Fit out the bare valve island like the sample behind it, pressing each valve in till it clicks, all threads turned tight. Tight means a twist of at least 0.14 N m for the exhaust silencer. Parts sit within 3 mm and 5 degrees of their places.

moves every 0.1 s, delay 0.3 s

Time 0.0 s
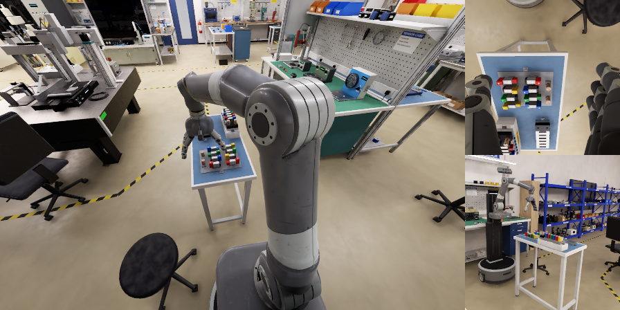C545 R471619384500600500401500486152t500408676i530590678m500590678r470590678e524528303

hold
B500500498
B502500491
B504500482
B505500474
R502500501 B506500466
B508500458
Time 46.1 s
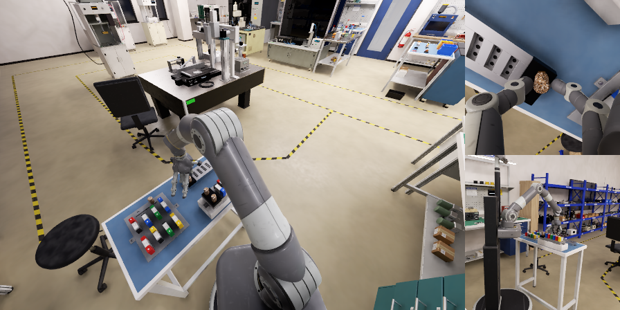C545 R440678385500600500486500401028t500473676i530623659m500525678r470625657e494552325

hold
R500500500
R500500500500501501500t500504500i500502498m500496500
R500500500500502500500
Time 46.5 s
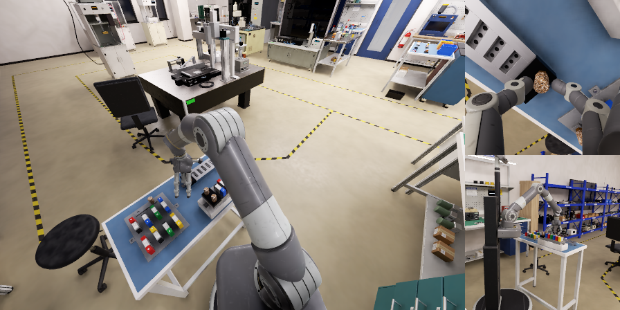C545 R440678386501600500497500400028t500473676i530623659m500525678r470625657e496553327

R500500500500503500500t500504500m500495500
R500500499500503500500t500499500m500495500
R501500499500504500500t500501500m500499500
R500500499500510500500t500507498i500501499m500491497r500497503
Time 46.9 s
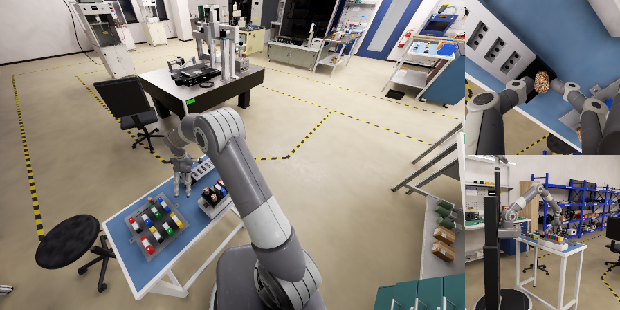C545 R440678386500600500495500400023t500475676i530622659m500522678r470625657e496553327

R500500500500519500500t500514495i500497502m500482492r500493506
R500500500500534500500t500518493i500494505m500476489r500493506
R500500500500547500500i500492506r500492506
R500499499500552500500t500518494i500494504m500476490r500492506e486500488
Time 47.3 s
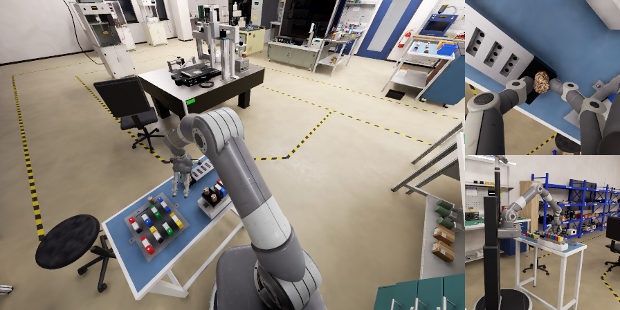C545 R440678385500600500487500401022t500475676i530622660m500520678r470624657e495552326

R501499499500553500500t500517494i500496503r500492506
R501499499500553500500i500499501r500492505
R501499499500553500500i500501499r500492505
R500499499500553500500r500492505e484502486
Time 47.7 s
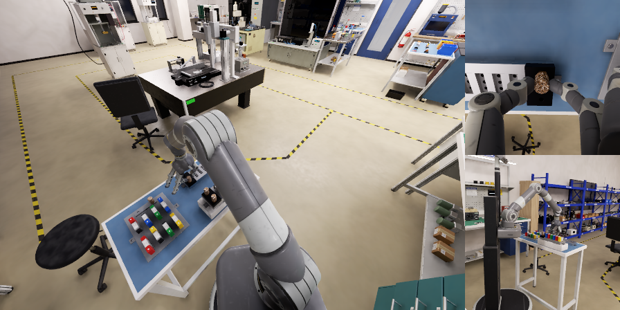C545 R440678386500600500422500437019t500477675i530608670m500519677r470614666e490552322

R500499498500552500500r500492505
R500500498500552500500i500497502r500493504
R500500498500553500500i500495503r500496502
R500499498500553500500e483506486
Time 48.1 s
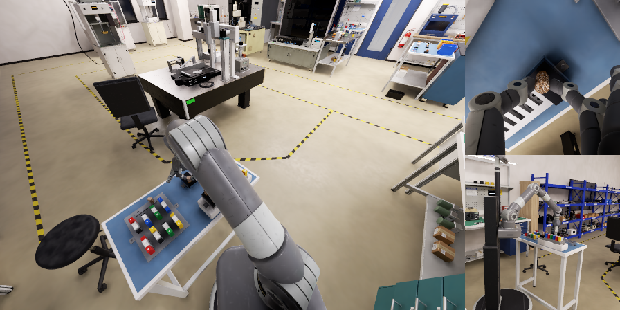C545 R440678386500600500401500515019t500477675i530608670m500519678r470605672e484553317

R500500498500553500500i500498501m500475489r500498501
R500500498500553500500i500498501
R500500498499553500500
R500500498499553500500e482511486
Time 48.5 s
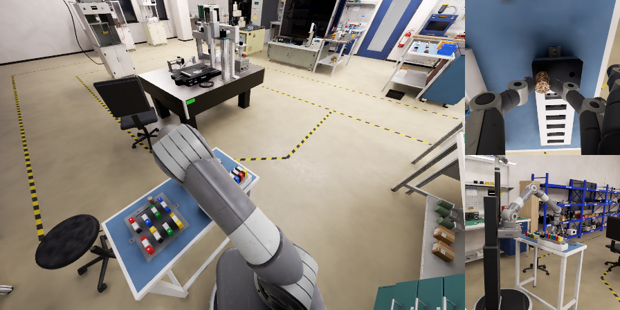C545 R440678386500600500444500583019t500478675i530603673m500520678r470599675e478555311

R500500498500553500500i500498501r500499500
R499500498500553500500
R500500499499553500500
R500500499499552500500i500498501r500498501
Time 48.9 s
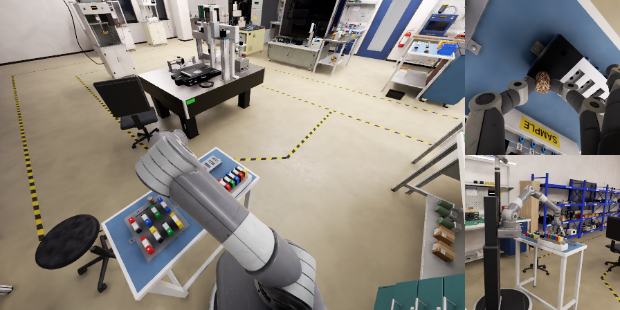C545 R440678386500600500523500597019t500478675i530602673m500520678r470598675e470559306

R499500499500552500500e482517486
R499500499500553500500
R500500499500552500500
R500500499500546500500
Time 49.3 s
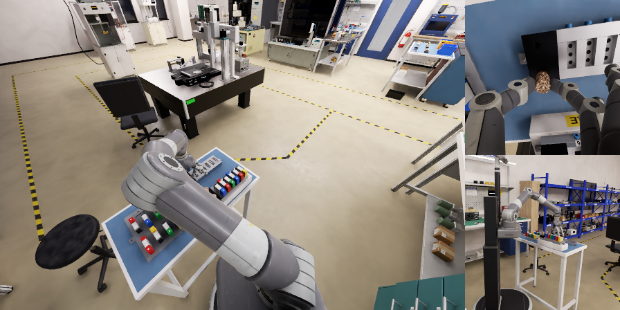C545 R441679386500600500587500550019t500478675i530600674m500520678r470596676e463564300

R500500499500540500500
R500500500500535500500
R500500500500530500500e491515494
R501500502500526500500
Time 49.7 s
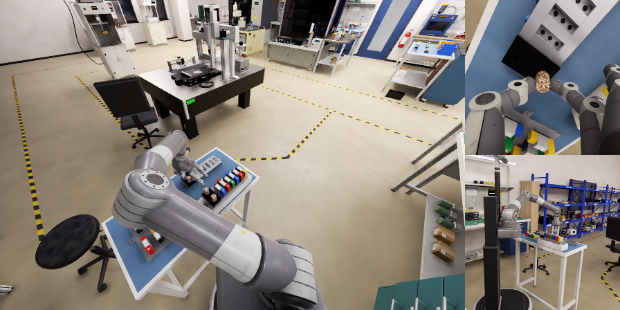C545 R440679385500600500597500477018t500478675i530600675m500520678r470595676e456572295

R502500502500523500500
R503500503500513500500
R504499503500504500500
hold
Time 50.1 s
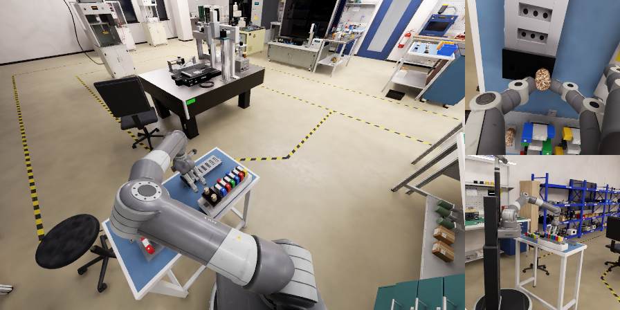C545 R440678385500600500578500437016t500479675i530600675m500519677r470595676e453578292

hold
R504500504t500507497m500488495
Rt500500501m500499500
Rt500498500m500501500
R504498503t500497500m500502500
R502491501t500497499m500503499
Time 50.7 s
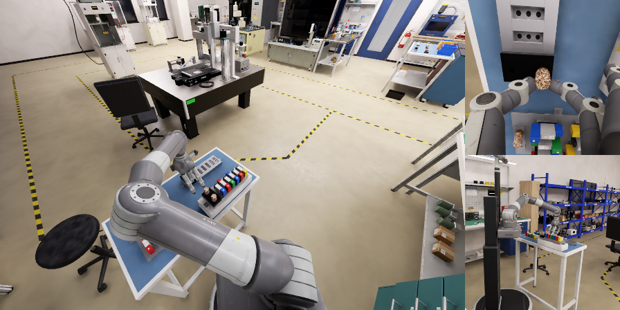C545 R439679385499600499573500431016t500479675i530600675m500519677r470595676e452580292

R496484497500498499500t500493500i500507496m500506500r500508496
R484483490500488499500t500492500i500515491m500508500r500517491
R474486483500476500500t500494501i500519487m500506501r500518489
R471491482500466500500t500497500i500516488r500515490
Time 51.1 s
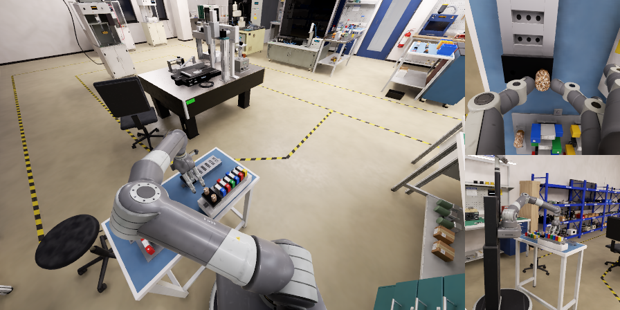C545 R440677385500600500572500431023t500476675i530600675m500522678r470595676e452579291

R472494482500460500500i500510492r500511492
R472497484500458500500i500508493r500511491e504490495
R473498483500458500500i500508493r500508493e503492497
R472499483500458500500i500505496e505491499
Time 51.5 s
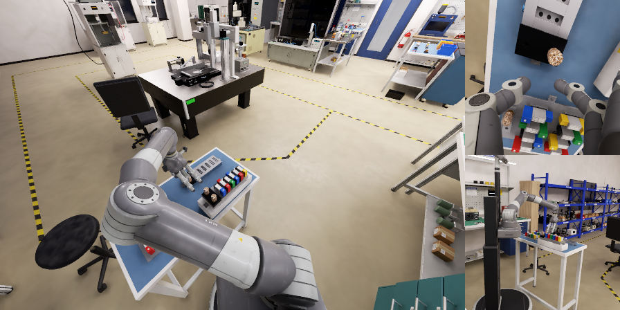C545 R430671379500600500591500459037t500469676i530616665m500529678r470613667e454573288

R473500483499458501500i500505496r500503497e505492501
R473500483499457501500i500502498
R473501483500458500500i500501499
R472501483500458500500i500501499r500503497
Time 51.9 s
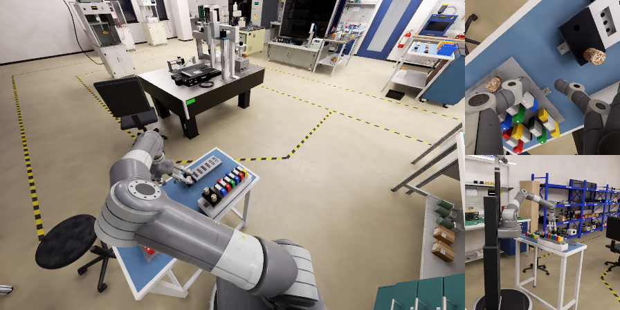C545 R418670372501600500597499523037t500469676i530622659m500529678r470620661e456569286

R472501483500459500500
R472504483500467500500r500503497
R472507482499476501500r500507494
R479511486499487501500r500507494
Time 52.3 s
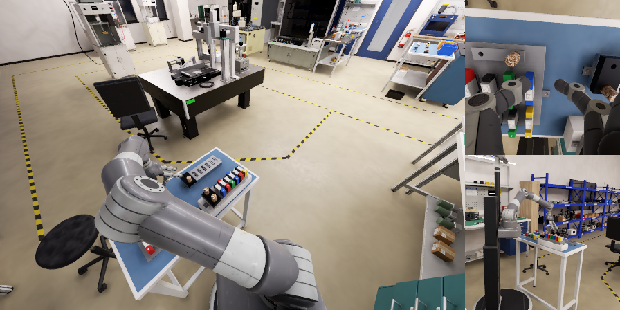C545 R405670364501600500562500579037t500469676i530623659m500529678r470619662e457567288

R489512493
R496508497
hold
hold
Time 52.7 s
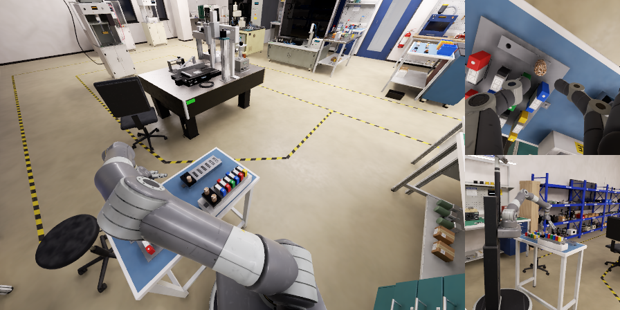C545 R394673357500600500527500596037t500469676i530623659m500529678r470622660e456570289

hold
R501504501501500500500
R501509501
R501514501
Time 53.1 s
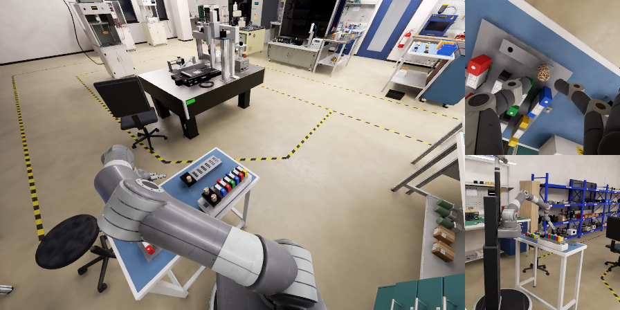C545 R392676356500600500527500596037t500469676i530623659m500529678r470625657e455571289

R501517501e495510500
R501516501
R500512499
R501506500
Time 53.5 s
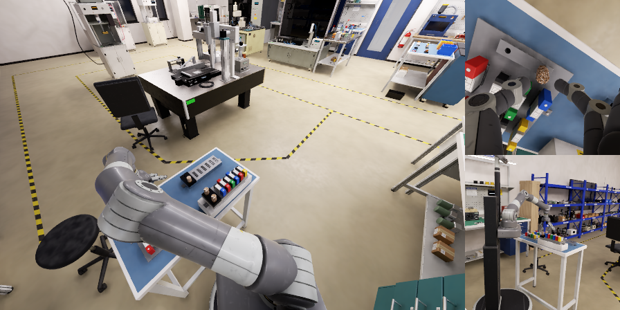C545 R392679357500600500527500596037t500469676i530623659m500529678r470625657e454573289

R501502500
hold
hold
R500500500t500504500m500496500
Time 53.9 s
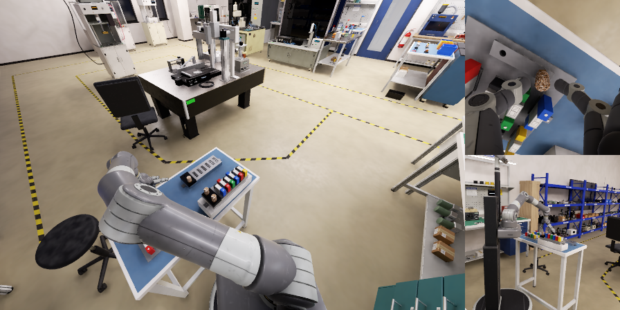C545 R393684357500600500527500596037t500469676i530623659m500529678r470625657e453576289

R500501500m500495500
Rt500504500m500495500
R500501500t500504500m500495500
R500501500t500504500m500495500
R500501500t500504500m500495500
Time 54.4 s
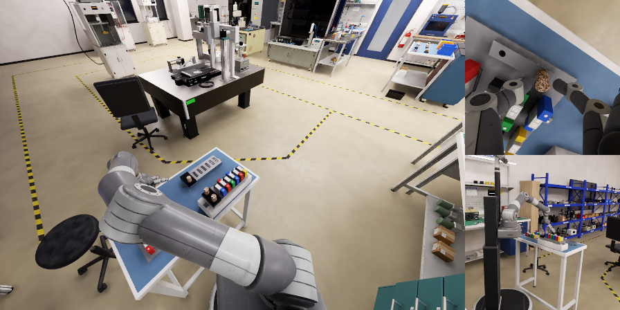C545 R393685357500600500527500596031t500472676i530623659m500526678r470625657e453576289

Rt500504500m500495500
R501498500t500499500m500499499
R501496500t500505498i500500499m500489496r500498501
R500492500t500512496i500496503m500480492r500495505
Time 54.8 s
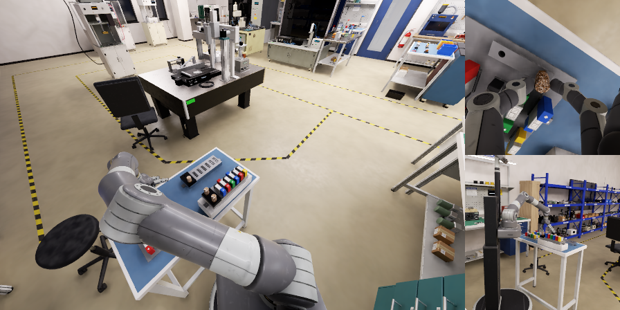C545 R392685357500600500527500596023t500475676i530623659m500521678r470625657e452576289

R500486500t500517494i500493506m500475489r500492506
R502481502500498500500i500493505r500492506
R507477507500488500500t500517494i500495504m500476490r500492506
R512477512500476500500i500495503r500492505
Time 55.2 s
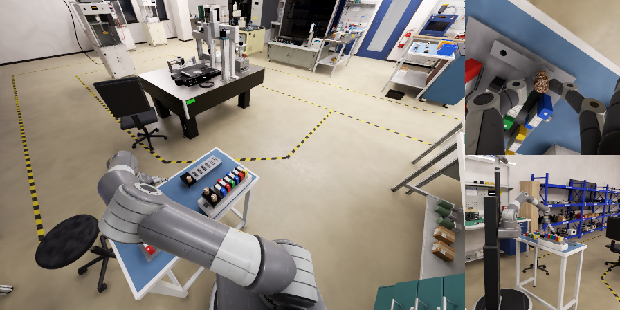C545 R393683357500600500527500596019t500476675i530617663m500519677r470621660e453575288

R514483513500466500500i500493504r500492505
R513490513500460500500i500495503m500475489r500492505
R512494513499459499500i500493504r500492505e511492516
R512495513499459499500i500493504r500492505
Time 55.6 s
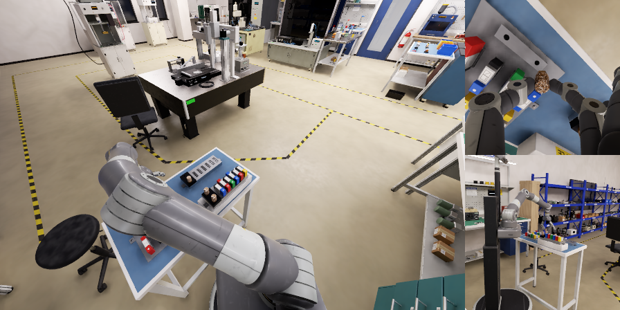C545 R396673360500600501502499600019t500477675i530610669m500519678r470611667e457569290

R512496512500458500500r500492504
R513496512500458500500i500495502r500492504
R513497513500458500500
R512498514500458500500i500497501r500496502
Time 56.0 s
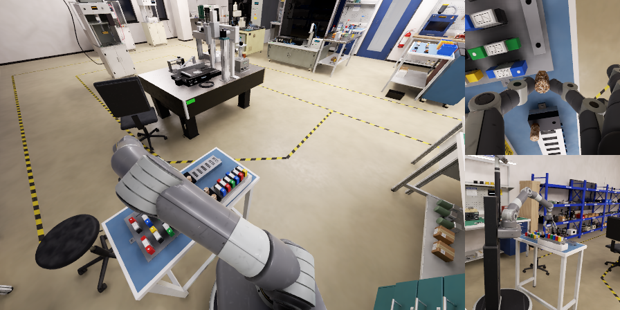C545 R402671366500600500441500581018t500477675i530602673m500519678r470602673e463564298

R513499513500459500500i500496502
R513499513500459500500e512496514
R513499513500458500500e511497514
R513499512500458500500e513497515
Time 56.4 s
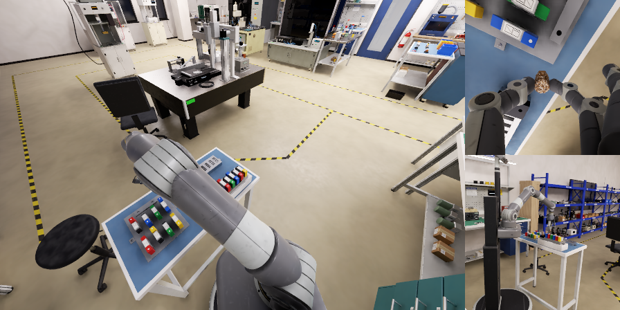C545 R407670372500600500404500528018t500477675i530598675m500519678r470595676e469560306

R513500513500459500500e513498516
R513500513500459500500e513499516
R512500513500458500500e513499516
R513500513500458500500e513500515
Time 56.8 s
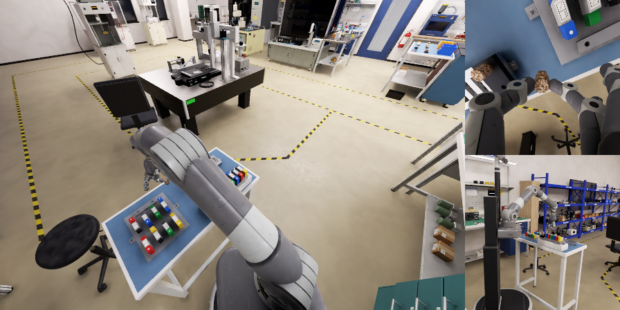C545 R413669377500600500407500464018t500477675i530595676m500519678r470595676e475558312

R513500513500458500500
R513501513500458500500
R513501513500458500500
R514502514500459500500
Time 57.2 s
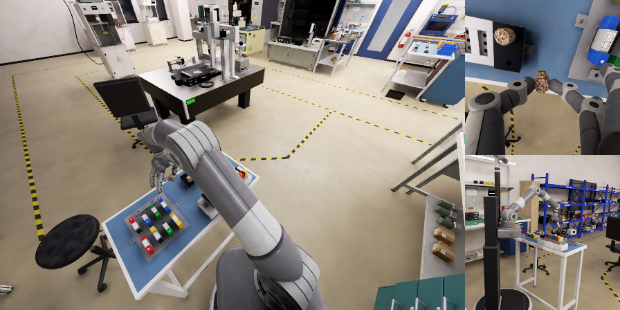C545 R419670383500600500448500415018t500477675i530595677m500519678r470595676e481558319

R517504517500466500500
R519506520500474500500
R515510516500486500500
R509512509500496500500e508506512
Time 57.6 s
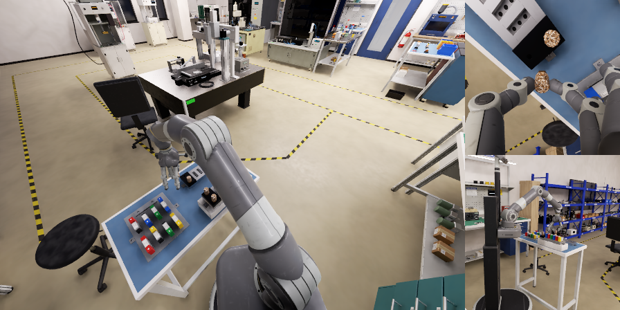C545 R425670389500600500509500400018t500477675i530595677m500519678r470595676e487558326

R504507503
R501502501
hold
R500500499500500500500
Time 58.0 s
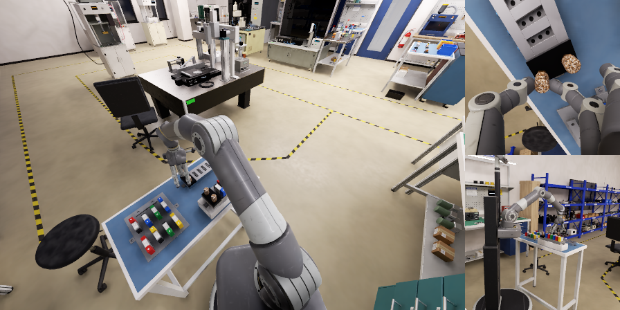C545 R430675395500600499527499404018t500477675i530595677m500519678r470595676e492561332

hold
R500501500500499500500
R499504500
R499506499
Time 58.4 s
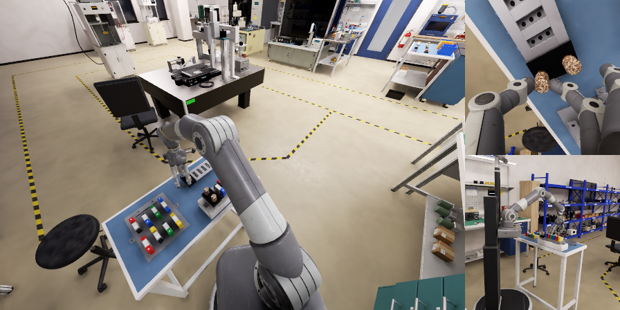C545 R431675395500600499527499404018t500477675i530595677m500519678r470595676e493562333

R500506499
R500504500501500501500
hold
hold
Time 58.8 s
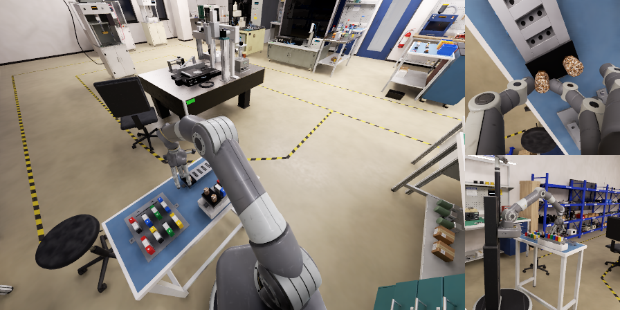C545 R430677395500600499528499404018t500477675i530595677m500519678r470595676e492562333

hold
R500501499500508500500
R500501499500519500500
R499502499500533500500
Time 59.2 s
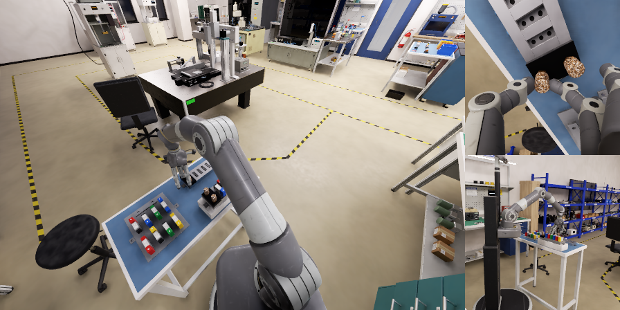C545 R430678395500600500528500404018t500477675i530595677m500519678r470595676e492562333

R499502499500546500500
R500501500500552500500
R500502500499553500500
R500502500499553500500
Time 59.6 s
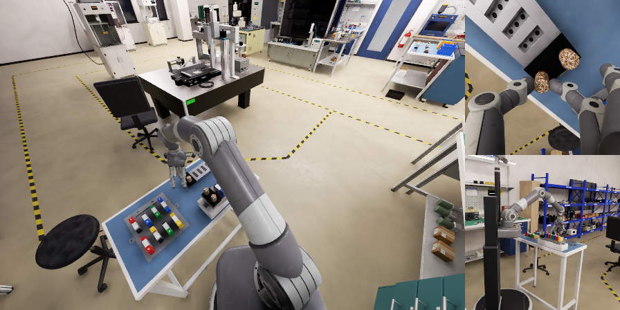C545 R430678395500600500490500401018t500477675i530595677m500519677r470595676e491562332

R500502499500553500500e485501488
R500502499500553499500
R500502499500552499500
R500502499500552500500
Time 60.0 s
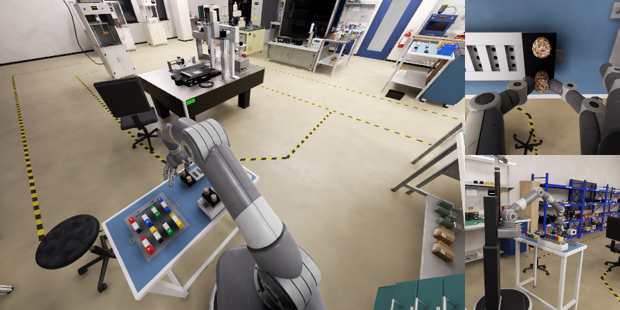C545 R430678395500600500420500439018t500477675i530595677m500519678r470595676e486562328

R500502499500553500500
R500502499500553500500e485505488
R500502499500552500500
R500502499500552500500t500517493m500476490
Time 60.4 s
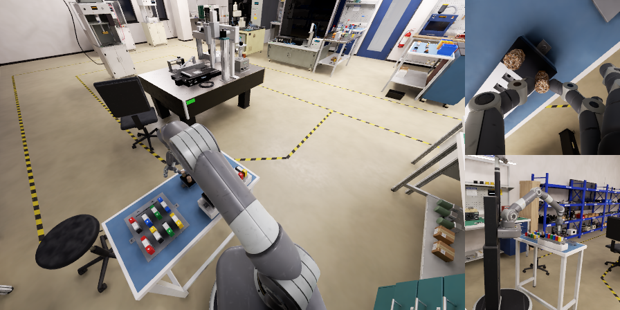C545 R430678396500600500401500516018t500477675i530595677m500519678r470595676e480563324

R500502499500553500500
R500502499500553500500
R500502499500553500500e484509488
R500502499500553500500
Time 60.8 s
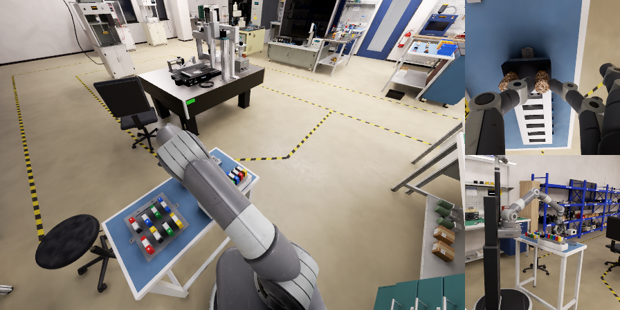C545 R430678396500600500444500583018t500477675i530595677m500519678r470595676e474565319

R500502499500552500500
R500502498500552500500
R500502498499553500500
R500502499499553500500e485515489
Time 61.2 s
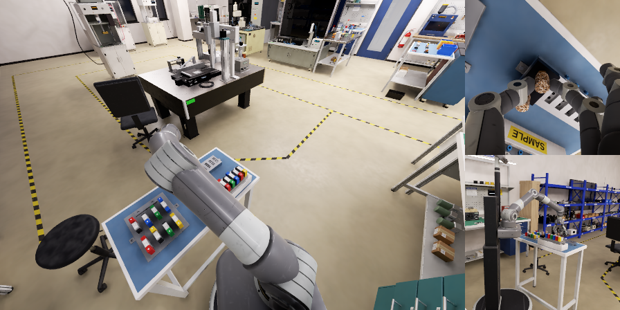C545 R430678396500600501522499597018t500477675i530595677m500519678r470595676e468568314

R500502499500552500500
R500502498500553500500
R500502499500553500500
R500502499500553500500
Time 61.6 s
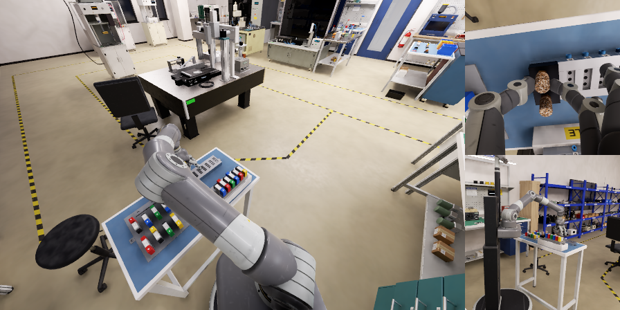C545 R430678395500600500586500551018t500478675i530595677m500519678r470595676e462573309

R499502499500552500500
R500502499500552500500e488520491
R500502499500553500500
R499502499500553500500
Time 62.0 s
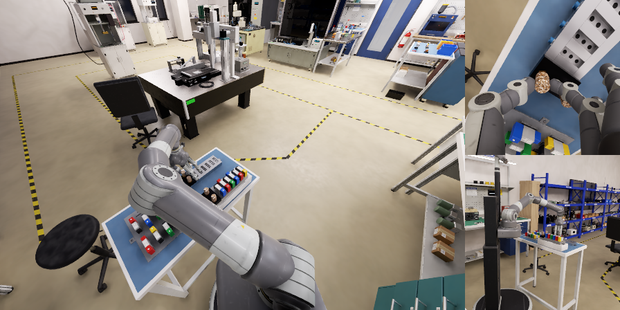C545 R430678395500600500596500472018t500478675i530595677m500519678r470595676e457579305

R500502499500553501500
R500502499500552501500
R499502499500550500500e491523494
R499502499500540500500
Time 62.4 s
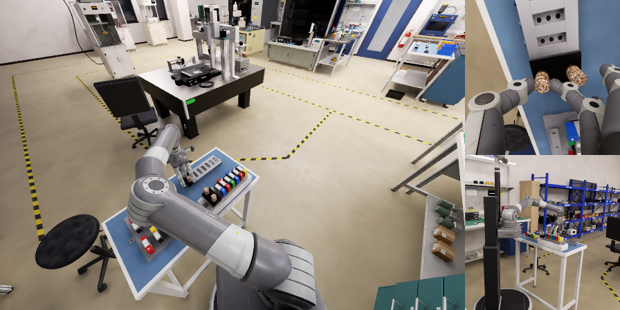C545 R430678395500600500545500411018t500478675i530595677m500519678r470595676e452587301

R500502499500529500500
R500501499500521500500e494522497
R500499499500511500500
R500497499500503500500e498507499
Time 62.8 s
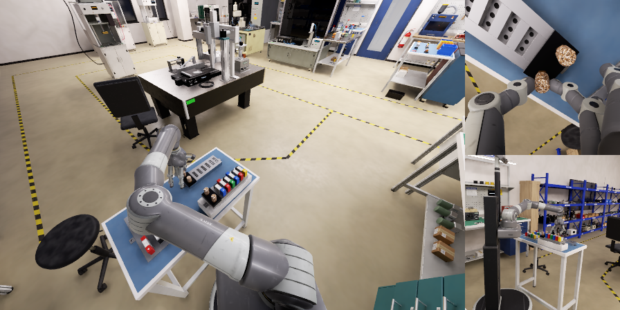C545 R430678395500600500480500402018t500477675i530595677m500519678r470595676e449595299

R500497499
hold
hold
R500498499500499500500t500511496m500484494
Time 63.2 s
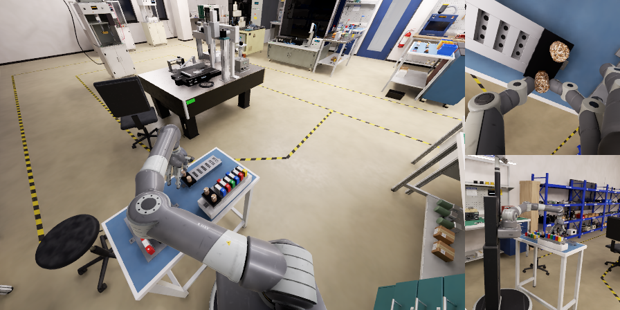C545 R430678395500600500465500406018t500477675i530595677m500519678r470595676e447601298

R500500500500497500500t500503499m500496499
R500500500500493500500t500499500m500501500
R501500500500486500500t500498500m500502500
R501500500500470500500t500497500m500503500
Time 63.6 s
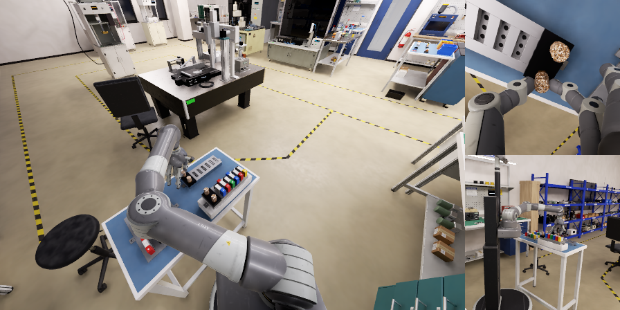C545 R430678395500600500467500406019t500477675i530595677m500519678r470595676e447602298

R500500500500455500500
R500499500500448500500
R500499500500447500500t500501500i500510495m500502500r500510495e506482503
R500500500500448500500t500501500i500517491m500502500r500517491
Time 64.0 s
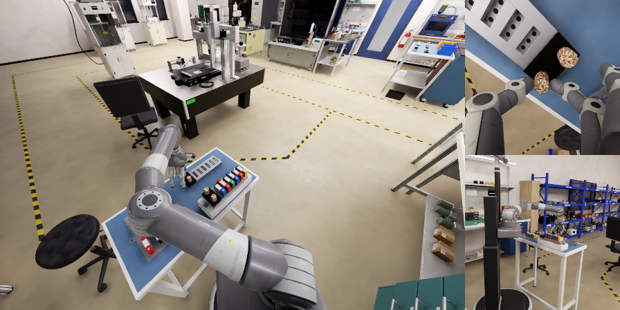C545 R430678395500600500501500400025t500474676i530595677m500522678r470595676e448598299

R501500500500448500500t500500501i500519489m500502500r500517490
R501499500500448500500t500499500i500516489r500516489
R500500500500448500500i500512491r500513491
R500500500500448500500i500510492r500510492e509484506
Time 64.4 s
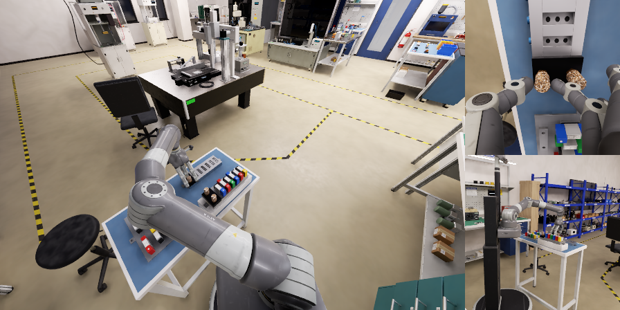C545 R430678395500600500574500433026t500474676i530606671m500523678r470606671e451590301

R500500499500447501500r500507495
R501499500500448500500i500504496
R500499500500448500500r500503498
R500500500500448500500e512487509
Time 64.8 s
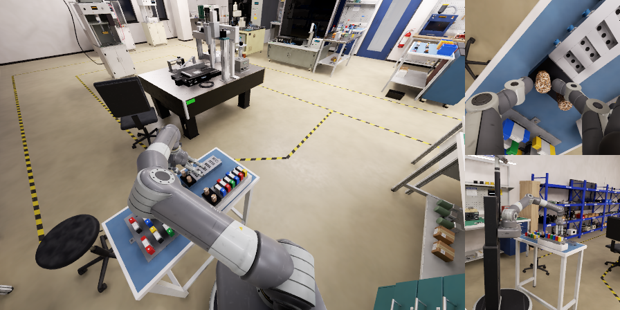C545 R430678395500600500600500508028t500473676i530621660m500524678r470621660e455582304

R500500499500448500500
R501499499500448500500
R501499500500448500500
R500500500499448500500e512491510
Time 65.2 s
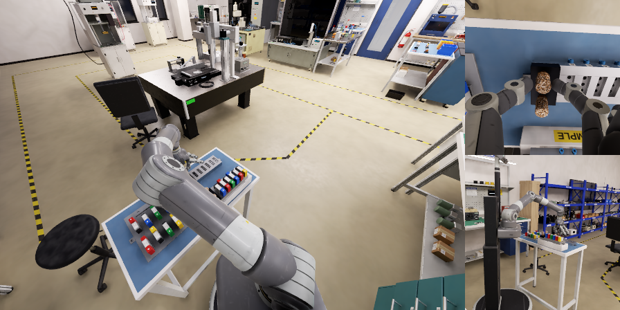C545 R430678395500600500562500578029t500473676i530624657m500525678r470624658e461574308

R500500500499448500500
R500500501500448500500
R501499500500448500500
R501499500500447500500r500502498
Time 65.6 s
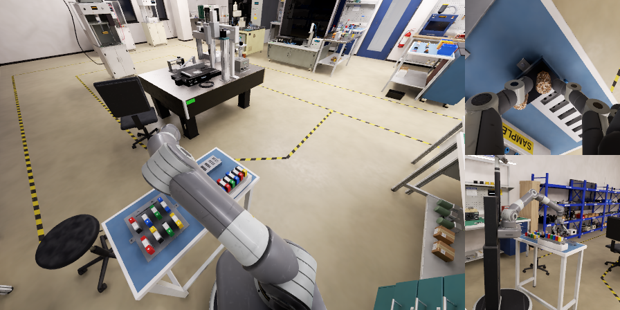C545 R430678395500600500485500599029t500473676i530624657m500525678r470623658e467569312

R500500500500448500500e511494509
R500500500500448500500
R500500500500448500500
R501500500500448500500
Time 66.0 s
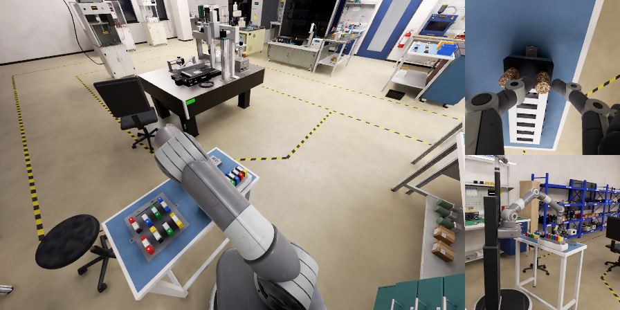C545 R430678395500600500417500556029t500473676i530624657m500525678r470623658e473565318

R501500500500448500500
R500499500500448500500e511498509
R500499500500448500500
R500500500500448500500
